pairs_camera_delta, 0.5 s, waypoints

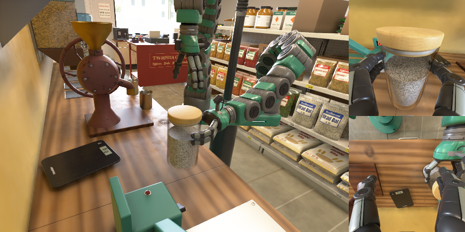R 40 -127 704, -4 91 42, 49 38 -79, 126, tips 0 -75 146, 12 74 147, -12 74 147. L 35 42 607, -87 28 -40, -48 -39 78, 91, tips 0 56 146, 12 -52 147, -12 -52 147. Camera 465, 4 -90 -43

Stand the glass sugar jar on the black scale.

R: position x=-53 y=-68 z=+98 rotation rx=+0.7 ry=-0.1 rz=+0.2 thumb thumb_x=+0 thumb_y=+0 thumb_z=+0 index index_x=+0 index_y=-1 index_z=+0 middle middle_x=+0 middle_y=+0 middle_z=+0 | L: position x=-124 y=-7 z=+6 rotation rx=-0.2 ry=-2.2 rz=-0.7 grip=-15 thumb thumb_x=+0 thumb_y=-37 thumb_z=-4 index index_x=+0 index_y=+31 index_z=-3 middle middle_x=+0 middle_y=+31 middle_z=-3
